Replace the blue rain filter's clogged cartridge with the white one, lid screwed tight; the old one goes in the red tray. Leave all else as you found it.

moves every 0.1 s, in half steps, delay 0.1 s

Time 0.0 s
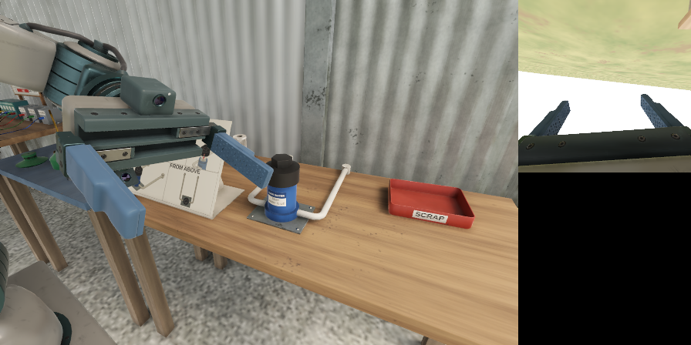C527 R497526289571529436561521577110e388470283

hold
B504500497
B515500491
B531499481
B545499472
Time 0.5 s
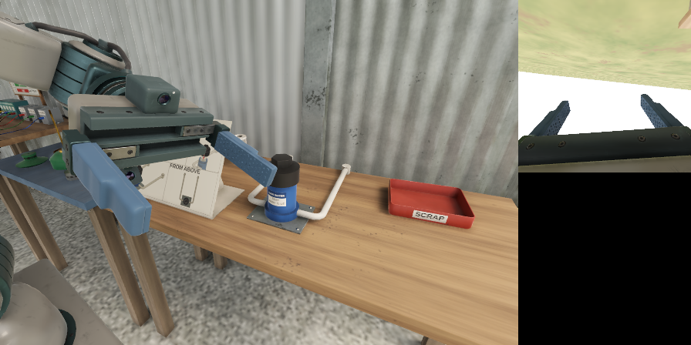C527 R500526290570529434563520575110e391470288

B556498465
B561498463
R501500498 B563498461
B559498465
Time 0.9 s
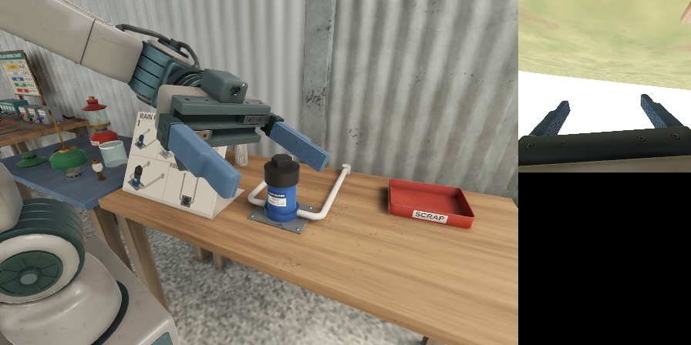C527 R514526299562529427570521568110e406470308

B552498469
B540499476
R498500499 B525499486
hold
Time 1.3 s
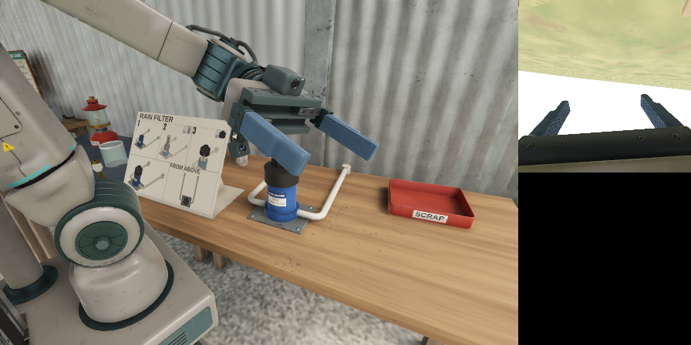C527 R526526305557529423575521563110e418470321

hold
hold
hold
hold
